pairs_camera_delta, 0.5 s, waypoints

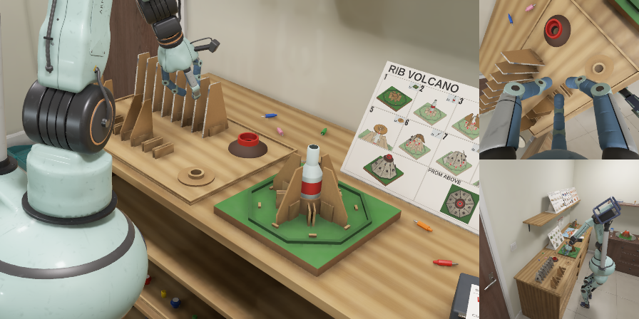R -118 -170 1443, 23 65 73, -50 72 -49, 26, tips 0 -21 146, 18 10 147, -18 10 146. Base. Camera 1567, 3 -87 -49

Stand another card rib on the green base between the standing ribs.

position x=-88 y=-22 z=+72 rotation rx=-11.3 ry=-29.6 rz=-42.4 grip=+1 thumb thumb_x=+0 thumb_y=+0 thumb_z=+0 index index_x=+0 index_y=+0 index_z=-1 middle middle_x=+1 middle_y=+0 middle_z=+0 | base forward=+0 left=+0 turn_left=+0.0
